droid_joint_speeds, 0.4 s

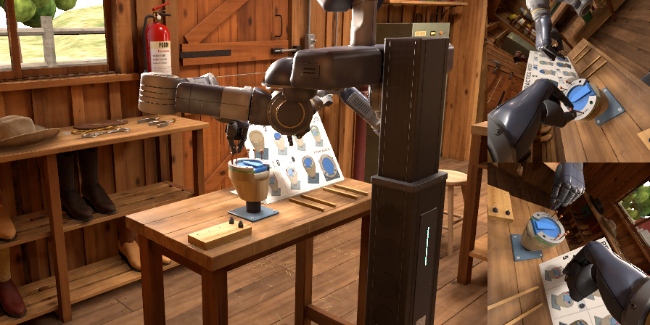R joints 65 54 -64 128 64 -87 -1, 405 -164 1012, 14 0 -99, 71 70 10, 0, tips 21 44 80, 18 48 125, 7 44 74, -10 40 66, -22 39 60. L joints 44 98 -92 100 120 -51 -46, 443 48 1018, 12 -6 -99, 2 100 -6, 0, tips 16 -37 125, 16 -55 126, 7 -45 65, -10 -42 57, -22 -41 52. Torso joints 577. Base. Camera -748 1137 1394, 71 -66 -25, -69 -73 -1

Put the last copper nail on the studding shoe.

[0.00, 0.00, 0.00, 0.00, 0.00, 0.00, 0.00, 1.00, 0.000, 0.000, 0.000, 0.000, 0.000, 0.000, 0.000, 0.000, 0.000, 0.000, 0.000, 0.000, 0.000, 0.000, 0.000, -0.01, -0.06, -0.07, 0.01, -0.07, 0.06, -0.01, 1.00, 0.000, 0.000, 0.000, 0.000, 0.000, 0.000, 0.000, 0.000, 0.000, 0.000, 0.000, 0.000, 0.000, 0.000, 0.000, 0.000, 0.000, 0.000, 0.000]
